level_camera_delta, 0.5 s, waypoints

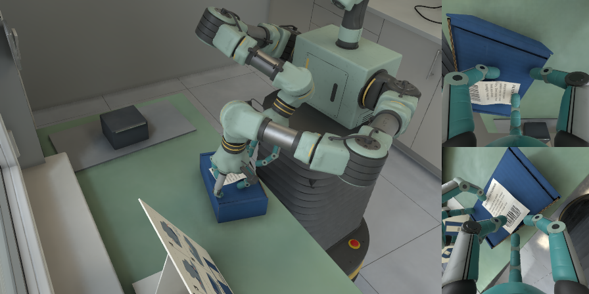R 116 740 872, -46 85 -26, 74 53 41, 34, tips 0 -25 147, 22 13 147, -22 12 146. L 43 766 777, -7 99 8, -44 4 -90, 57, tips 0 35 138, 32 -19 139, -33 -18 139. Base. Camera 839, 2 63 78, 100 -4 0

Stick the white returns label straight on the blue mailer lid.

R489498510501466499500t500500500i500500500m500500500 L500500499500500500503t500505503i500500500m500500500 B500500500
